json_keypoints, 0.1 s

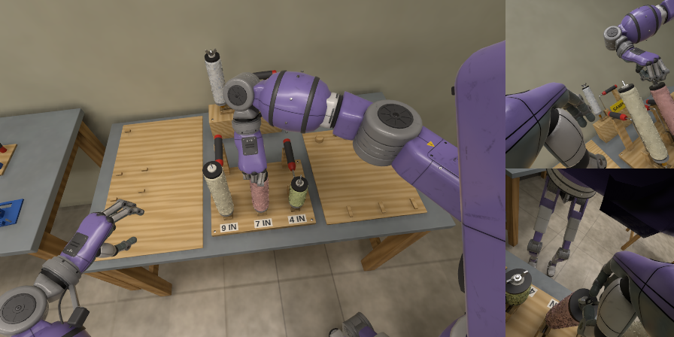R 541 16 276, 15 -7 -99, -89 43 -17, 7, tips 18 32 106, 18 63 108, 6 44 74, -10 40 65. L 550 335 312, 27 -53 -81, -58 58 -57, 51, tips 15 -14 124, 24 -80 125, 6 -79 125, -10 -40 66. Base. Camera 212 189 861, 49 -24 -84, -51 -86 -6
{"right": {"points": [523.0, 24.4, 394.2, 552.8, 10.3, 278.0, 529.1, 21.7, 273.6], "thumb": [17.8, 31.6, 106.1], "index": [17.9, 62.6, 108.3], "middle": [6.1, 43.9, 74.0], "ring": [-10.4, 39.8, 65.5]}, "left": {"points": [517.4, 398.1, 408.6, 529.6, 355.5, 291.6, 570.3, 314.5, 332.1], "thumb": [15.1, -13.8, 124.3], "index": [23.8, -79.5, 125.2], "middle": [6.0, -79.4, 125.3], "ring": [-10.0, -40.3, 66.0]}, "base": [0.0, 0.0, 0.000]}

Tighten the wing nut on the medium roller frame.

{"right": {"points": [523.0, 25.5, 394.2, 553.1, 9.7, 278.4, 529.6, 21.5, 273.7], "thumb": [17.9, 31.4, 106.2], "index": [17.8, 62.5, 108.3], "middle": [6.1, 43.9, 74.1], "ring": [-10.4, 39.8, 65.6]}, "left": {"points": [517.3, 397.6, 408.9, 529.5, 355.0, 292.0, 570.2, 313.9, 332.5], "thumb": [15.1, -13.9, 124.3], "ring": [-10.0, -40.3, 66.1]}, "base": [0.0, -0.2, 0.000]}
